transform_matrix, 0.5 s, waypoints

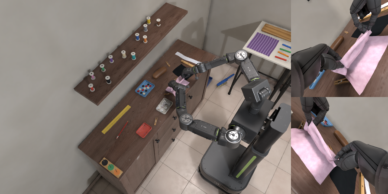R 648 -190 288, 19 4 -98, 95 23 19, 0, tips 14 37 102, 20 47 105, 5 45 103, -8 36 47, -18 35 42. L 670 -48 288, 18 -10 -98, -85 49 -20, 0, tips 11 -37 105, 22 -39 104, 5 -42 107, -8 -36 47, -18 -35 43. Base. Camera 69 959 1903, 38 -41 -83, -80 -60 -7
right matrix: -0.233 0.954 0.189 0.648 0.973 0.229 0.042 -0.190 -0.003 0.193 -0.981 0.288; gripper: 0.000; thumb: 0.014 0.037 0.102; index: 0.020 0.047 0.105; middle: 0.005 0.045 0.103; ring: -0.008 0.036 0.047; little: -0.018 0.035 0.042
left matrix: -0.505 -0.845 0.175 0.670 -0.863 0.494 -0.102 -0.048 -0.001 -0.203 -0.979 0.288; gripper: 0.000; thumb: 0.011 -0.037 0.105; index: 0.022 -0.039 0.104; middle: 0.005 -0.042 0.107; ring: -0.008 -0.036 0.047; little: -0.018 -0.035 0.043
base: 0.000 0.000 0.000

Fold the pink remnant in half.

right matrix: -0.233 0.963 0.134 0.619 0.973 0.231 0.032 -0.187 0.000 0.138 -0.990 0.273; thumb: 0.014 0.044 0.100; index: 0.018 0.041 0.102; middle: 0.005 0.042 0.102; little: -0.018 0.035 0.043
left matrix: -0.504 -0.855 0.119 0.639 -0.864 0.499 -0.074 -0.043 0.004 -0.140 -0.990 0.274; thumb: 0.015 -0.060 0.094; index: 0.016 -0.029 0.100; middle: 0.004 -0.030 0.100; little: -0.018 -0.034 0.043
